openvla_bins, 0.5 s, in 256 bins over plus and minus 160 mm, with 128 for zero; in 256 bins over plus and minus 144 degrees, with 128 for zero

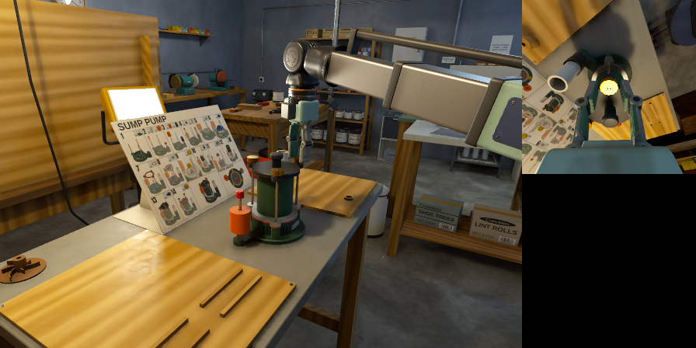R 94 -49 842, -2 95 32, 50 29 -82, 36. Base. Camera 406, 2 -95 -32

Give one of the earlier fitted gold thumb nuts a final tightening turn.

87 89 115 128 122 126 104 128 128 128
